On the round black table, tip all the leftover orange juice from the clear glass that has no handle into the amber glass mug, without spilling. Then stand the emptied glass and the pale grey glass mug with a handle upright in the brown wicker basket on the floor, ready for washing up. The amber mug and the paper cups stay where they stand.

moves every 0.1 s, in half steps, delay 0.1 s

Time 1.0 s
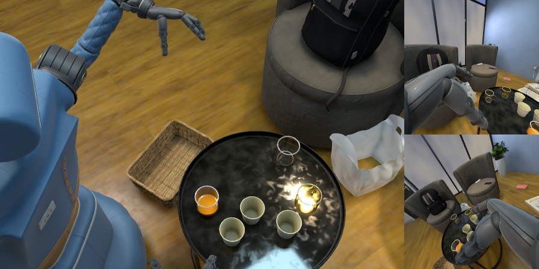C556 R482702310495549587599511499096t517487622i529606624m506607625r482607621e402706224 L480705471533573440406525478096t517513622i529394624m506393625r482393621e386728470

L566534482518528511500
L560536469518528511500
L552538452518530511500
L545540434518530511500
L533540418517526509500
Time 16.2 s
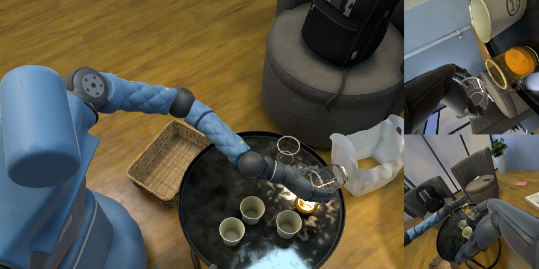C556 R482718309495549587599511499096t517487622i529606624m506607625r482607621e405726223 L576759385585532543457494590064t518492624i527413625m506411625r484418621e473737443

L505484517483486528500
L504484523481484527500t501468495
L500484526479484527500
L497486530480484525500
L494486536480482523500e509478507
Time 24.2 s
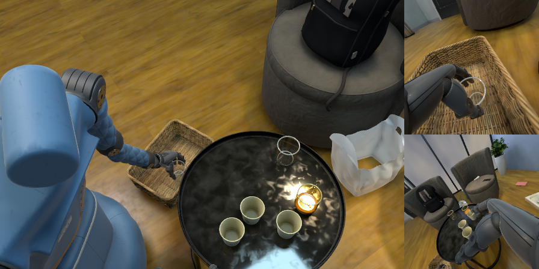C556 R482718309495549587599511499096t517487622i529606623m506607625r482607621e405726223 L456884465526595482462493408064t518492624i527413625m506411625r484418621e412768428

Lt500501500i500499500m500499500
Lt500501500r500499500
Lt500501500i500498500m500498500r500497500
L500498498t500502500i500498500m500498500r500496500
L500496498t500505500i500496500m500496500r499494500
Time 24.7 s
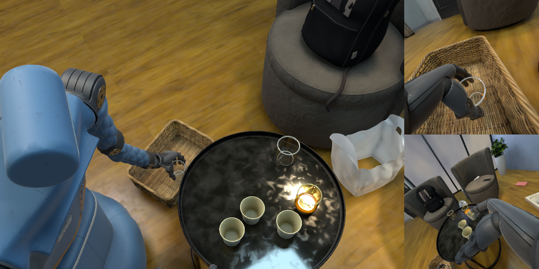C556 R482718309495549587599511499096t517487622i529606624m506607625r482607621e405726223 L456884465526595482462493408068t518494624i527410625m506409625r484417621e413768429

L500492500t499511500i501490500m500491500r499485500
L498480502498500500500t499515499i501490500m500487500r498481500
L500462502496502497500t500513498i501492500m500489500r499487500
L499444504494506497500i501494498r499493500
L499430504494508497500r500496500
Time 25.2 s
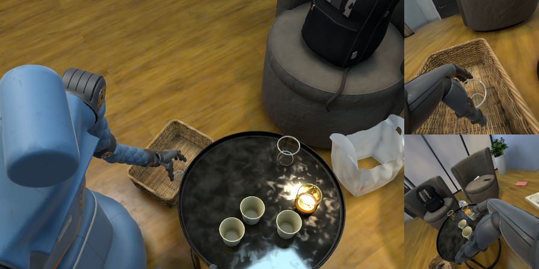C556 R482718309495549587599511499096t517487622i529606624m506607625r482607621e405726223 L456880465526595480461492408096t517510623i529398625m506395625r482397621e404768426

L502418502494510497500
L504404501492512497500
L508394499492516497500
L516390503494518499500
L524390502496518499500
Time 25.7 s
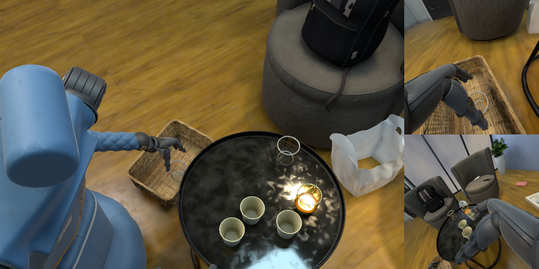C556 R482718309495549587599511499096t517487622i529606623m506607625r482607621e405726223 L457857465524593472452487414096t517513622i529398625m506393625r482393621e380760429

L532392501498518500500e465464553
L543398499500516500500e480462572
L553404496502514498500e496468574
L559408497504512499500e513482559
L565410496504512499500
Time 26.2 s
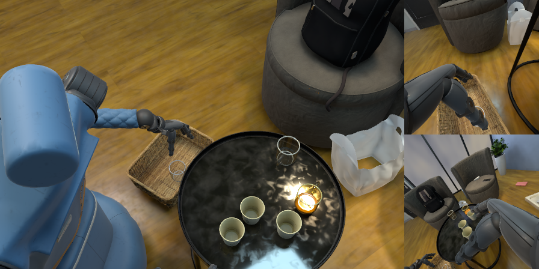C556 R482718310495549587599511499096t517487622i529606624m506607625r482607621e405726223 L466828464519593469439486422096t517513622i529398625m506393625r482393621e372749445

L571412497504510499500
L573418498504510501500
L575420498504510501500
L575418498502510498500
L575418498502510498500
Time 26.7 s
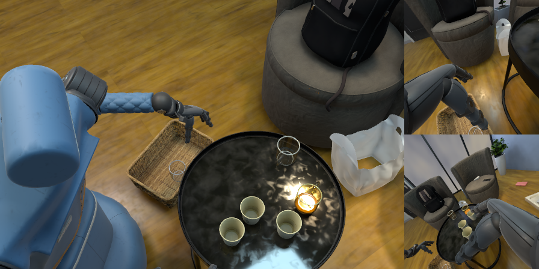C556 R482718310495549587599511499096t517487622i529606624m506607625r482607621e405726223 L486805463516594471431489428096t517513622i529398625m506393625r482393621e382749456

L575420500502510500500
L575420498502508500500
L575420498502508498500
L576420496502510498500
L576422492502512500500e593472539
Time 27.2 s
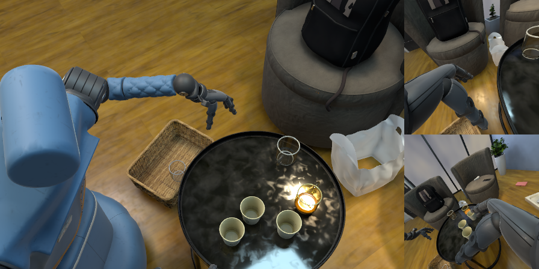C556 R482718310495549587599511499096t517487622i529606624m506607625r482607621e405726223 L507784462514595472425491434096t517513622i529398625m506393625r482393621e404748468

L577424488500512500500e596468534
L577426484498510498500
L579432474498510498500
L580436466498512498500
L582444456498512498500
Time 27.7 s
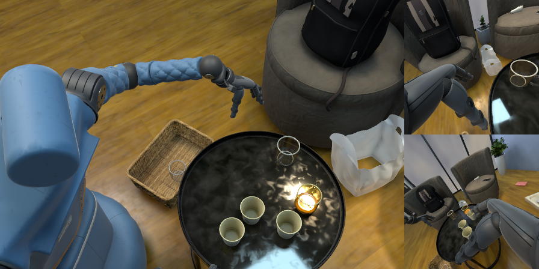C556 R482718310495549587599511499096t517487622i529606624m506607625r482607621e405726223 L531762456511595470418491443096t517513622i529398625m506393625r482393621e435739475

L581456446498512498500
L577470437498512500500
L570482432498512500500
L557492436498510500500
L538496449498508500500
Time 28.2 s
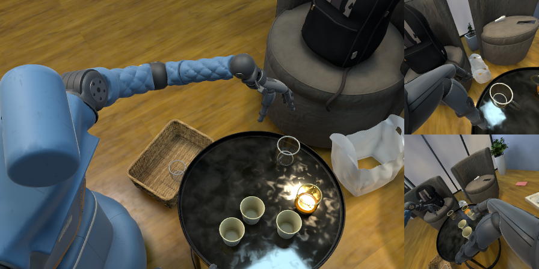C556 R482718310495549587599511499096t517487622i529606624m506607625r482607621e405726223 L550754442507594468413490452096t517513622i529398625m506393625r482393621e455735468

L521498469
hold
hold
L498498500
hold
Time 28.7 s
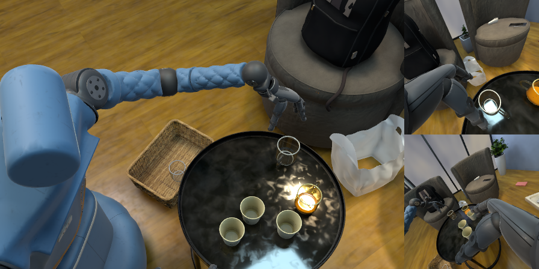C556 R482718310495549587599511499096t517487622i529606624m506607625r482607621e405726223 L556755435505594467411489455096t517513622i529398625m506393625r482393621e461735462

hold
L498496500
L496496499
hold
hold
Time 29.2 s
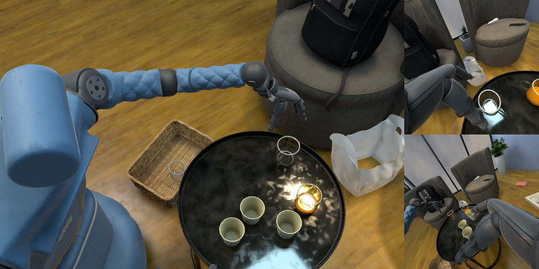C556 R482718310495549587599511499096t517487622i529606624m506607625r482607621e405726223 L556755435506594467411490455096t517513622i529398625m506393625r482393621e461736462

hold
L501514496500504500500
L504532488500506500500
L505556479500508500500
L508572473500508500500
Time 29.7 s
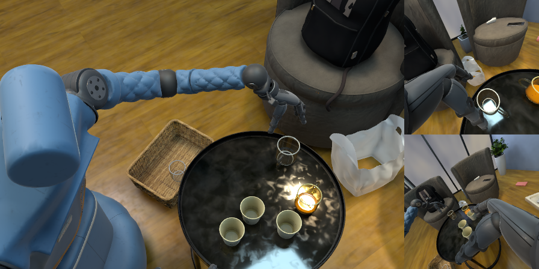C556 R482718310495549587599511499096t517487622i529606623m506607625r482607621e405726223 L556758433505594467410489458096t517513622i529398625m506393625r482393621e460737461

L507576471500506500500
L504568474500504500500
L501554480
L501538484
L499518492
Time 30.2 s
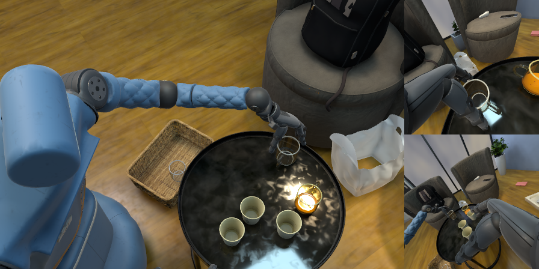C556 R482718310495549587599511499096t517487622i529606624m506607625r482607621e405726223 L558778426502594466408489462096t517513622i529398625m506393625r482393621e459743455

L498504498
hold
hold
hold
hold
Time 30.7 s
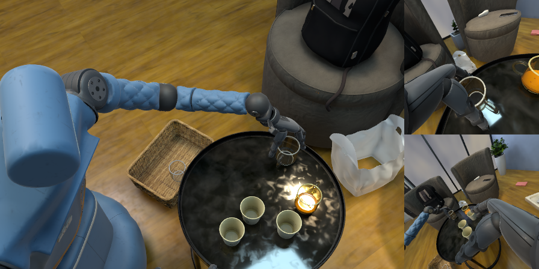C556 R482718310495549587599511499096t517487622i529606624m506607625r482607621e405726223 L558781425503594467408489462096t517513622i529398625m506393625r482393621e459744454

hold
L500494500
hold
hold
hold
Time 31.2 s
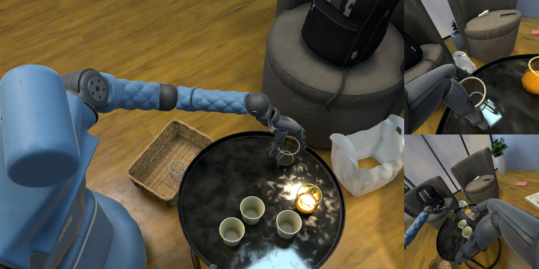C556 R482718309495549587599511499096t517487622i529606624m506607625r482607621e405726223 L558780425503594466408489462096t517513622i529398625m506393625r482393621e459744454

Lt500496501i500503500m500505499r500505500
Li500503500
Li500503500m500504500r500504500
Lt499493501i501494499m500506501r500504500
Lt499492500m500506500r500504500
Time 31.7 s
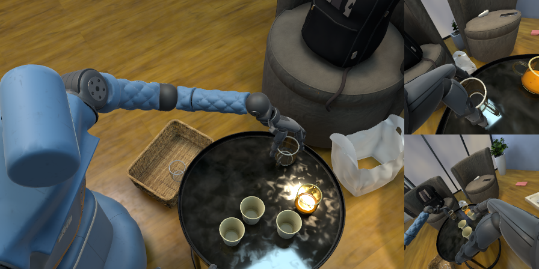C556 R482718310495549587599511499096t517487622i529606624m506607625r482607621e405726223 L558780425503594466408489462091t517509623i528405627m506398624r482398621e459744454

Lt500493500r500504500
Lt500495500m500505500r500504500
Lt500494500m500505500r500504500
Lt500494500m500505500r500504500
Lt500499500m500505500r500504500
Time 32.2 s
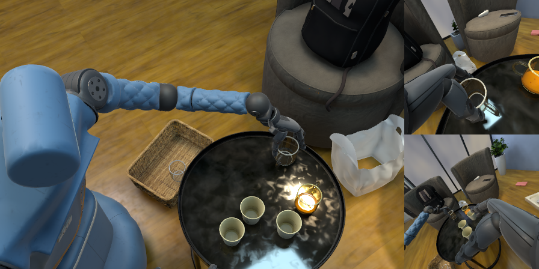C556 R482718310495549587599511499096t517487622i529606624m506607625r482607621e405726223 L558780425503594466408489462079t517499623i529399625m506407625r483404621e459744454

Lm500505500r500504500
Lt500498500i500499500m500501500r500502500
Lt500484500i500506502m500503500
Lt501470498i499514503m500506500
Lt502464495i499519503m500511499
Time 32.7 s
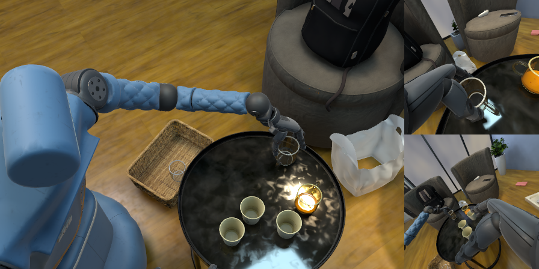C556 R482718310495549587599511499096t517487622i529606624m506607625r482607621e405726223 L558780425503594466408489462073t517495623i528400625m506410625r483409621e459744454

Lt502468495i499515502m500515498
L496490501t503468494i499514501m500516498r500501500
L489476504500500498500m500516498
L480454513499498496500t503467494i500510501
L464438525499496496500
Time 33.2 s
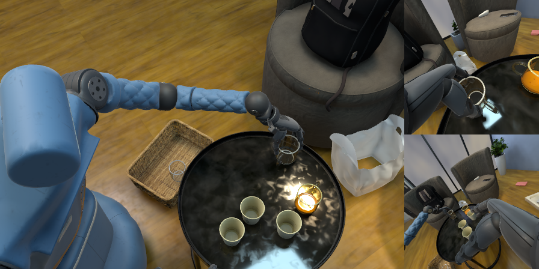C556 R482718310495549587599511499096t517487622i529606624m506607625r482607621e405726223 L558779426503594467408489462065t516490624i528409627m506408624r483409621e458744455

L449436542500494498500
L436448557502492500500
L430464568504492501500
L430478574504490501500t504470494i499512501
L429488578504490503500
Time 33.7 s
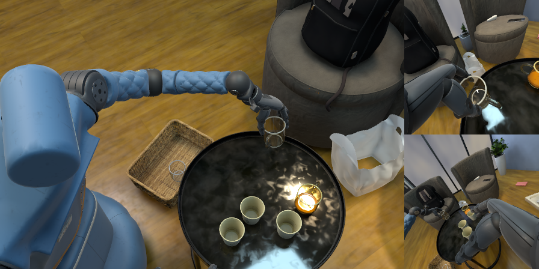C556 R482718310495549587599511499096t517487622i529606624m506607625r482607621e405726223 L544765439507595468410492456064t515489624i528407627m506410624r484410621e446740469

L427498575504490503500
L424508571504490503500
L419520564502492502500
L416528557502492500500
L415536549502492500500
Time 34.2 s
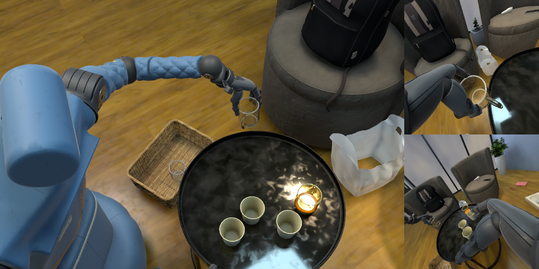C556 R482718310495549587599511499096t517487622i529606624m506607625r482607621e405726223 L524767459508596472415492448063t516488624i528407627m506410624r484410621e424738478

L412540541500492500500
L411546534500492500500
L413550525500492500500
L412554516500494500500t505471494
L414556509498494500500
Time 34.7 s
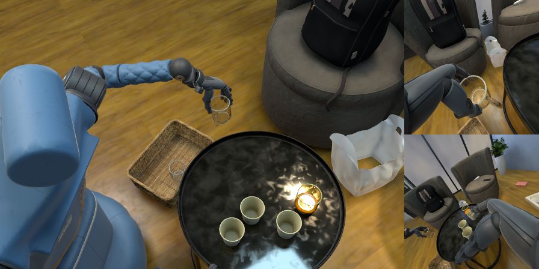C556 R482718310495549587599511499096t517487622i529606624m506607625r482607621e405726223 L500779470511596473419493442063t516488624i528407627m506410624r484410621e396742472

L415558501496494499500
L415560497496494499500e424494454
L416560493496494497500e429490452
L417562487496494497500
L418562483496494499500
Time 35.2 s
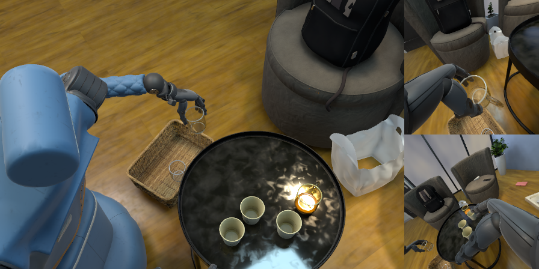C556 R482718310495549587599511499096t517487622i529606624m506607625r482607621e405726223 L477796471514595471423492437063t518488624i528407627m506410624r484410621e373741459

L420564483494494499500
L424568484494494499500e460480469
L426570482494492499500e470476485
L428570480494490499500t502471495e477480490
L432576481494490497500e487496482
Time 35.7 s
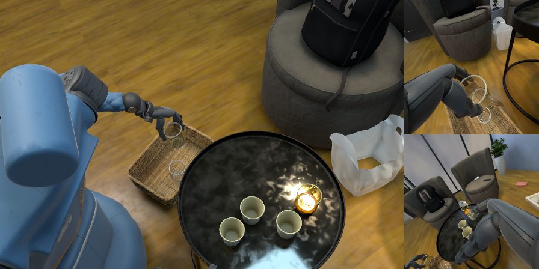C556 R482718309495549587599511499096t517487622i529606624m506607625r482607621e405726223 L455816466517593467427490433063t518488624i528407627m506410624r484410621e360736449

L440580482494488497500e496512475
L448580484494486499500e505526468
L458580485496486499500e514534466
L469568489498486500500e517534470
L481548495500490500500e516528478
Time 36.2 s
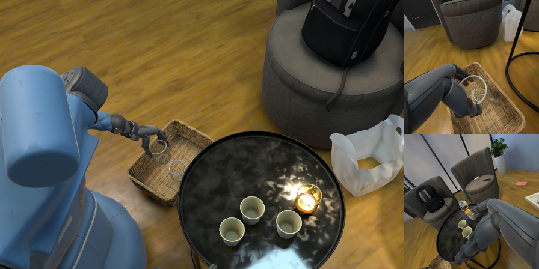C556 R482718309495549587599511499096t517487622i529606624m506607625r482607621e405726223 L440838461523591465435488425063t517488624i528407627m506410624r484410621e359739442

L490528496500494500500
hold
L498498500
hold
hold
